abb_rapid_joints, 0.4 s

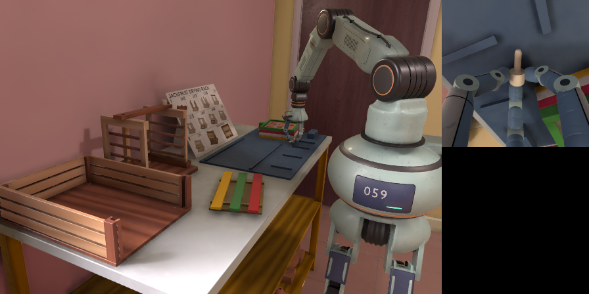R joints 139 63 80 4 40 -1, -460 -387 831, 0 0 -100, -78 -63 0, 14, tips 0 -15 147, 15 11 147, -9 6 146. Torso joints 318. Base. Camera 1037 -12 1253, -85 -43 -30, -46 89 2
MoveAbsJ [138.9,63.1,79.7,4.0,40.5,-0.8], vmax, fine, tool0;
g_MoveTo 13.7;
Set_thumb [0.0,-14.6,147.3];
Set_index [15.3,11.2,147.5];
Set_middle [-9.4,5.7,145.5];
Set_torso [318.4];
Set_base [0.0,0.0,0.0];

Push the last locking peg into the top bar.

MoveAbsJ [139.0,59.9,80.7,3.8,42.8,-0.7], vmax, fine, tool0;
g_MoveTo 0.5;
Set_thumb [0.0,-4.6,142.7];
Set_index [4.1,0.3,141.4];
Set_middle [-3.2,2.5,142.4];
Set_base [0.2,0.0,0.0];
